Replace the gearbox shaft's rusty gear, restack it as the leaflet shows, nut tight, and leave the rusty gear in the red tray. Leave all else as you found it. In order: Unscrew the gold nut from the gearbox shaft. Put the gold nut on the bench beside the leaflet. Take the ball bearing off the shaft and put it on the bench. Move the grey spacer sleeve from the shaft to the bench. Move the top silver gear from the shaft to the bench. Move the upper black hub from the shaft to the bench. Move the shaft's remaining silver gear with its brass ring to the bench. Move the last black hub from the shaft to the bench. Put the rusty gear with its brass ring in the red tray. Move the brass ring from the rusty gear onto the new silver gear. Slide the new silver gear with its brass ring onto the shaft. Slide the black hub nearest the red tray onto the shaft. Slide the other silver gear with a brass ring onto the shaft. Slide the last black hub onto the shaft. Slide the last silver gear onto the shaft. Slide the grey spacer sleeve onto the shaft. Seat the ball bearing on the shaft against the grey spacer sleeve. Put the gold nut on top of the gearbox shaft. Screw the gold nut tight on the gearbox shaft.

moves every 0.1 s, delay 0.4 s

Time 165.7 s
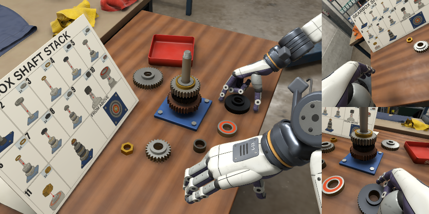C543 R556674435479587455410501543060t515495624i515597625m506544573r490541564l479540557e659607482 L526629332500600500599500483096t515512623i521394624m504394625r487393622l472396602e562615252

R500490500
R498481501500501501500t500497500i500503500
R493475504500502501500
R486473508500504500500
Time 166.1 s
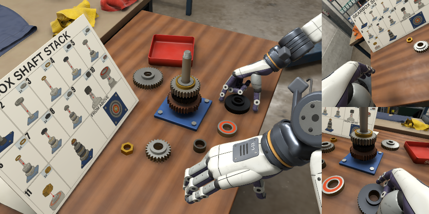C543 R556673435479587455410501543059t515496625i515597625m506544574r490541566l478540559e659607482 L526629332500600500599500483096t515512623i521394624m504394625r487393622l472396602e562615252

R475470512500506500500
R465467513500507500500
R458467510500508500500
R455469505500508500500
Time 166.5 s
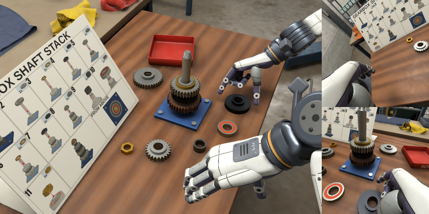C543 R554665436477586455411500546064t515493625i515601625m506544574r490541566l478540559e660605482 L526629332500600500599500483096t515512623i521394624m504394625r487393622l472396602e562615252

R453475497500508500500
R451480489500508500500
R453488480500508500500e447507486
R460497475501507500500
